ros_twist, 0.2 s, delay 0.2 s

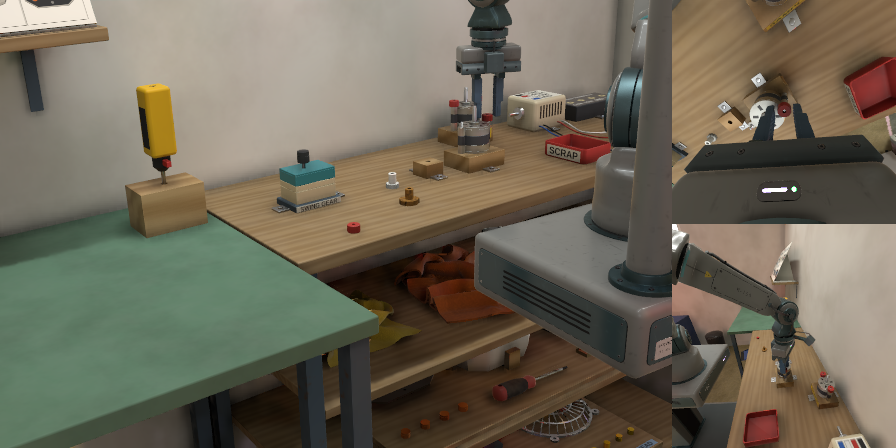R 511 -79 902, 0 0 -100, -38 -92 0, 26. Camera -677 889 1252, 83 -44 -35, -48 -87 -4

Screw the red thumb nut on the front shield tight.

twist: {linear: {x: 0.000, y: 0.000, z: 0.000}, angular: {x: 0.01, y: 0.00, z: 0.08}}
gripper: {position: 0.026}
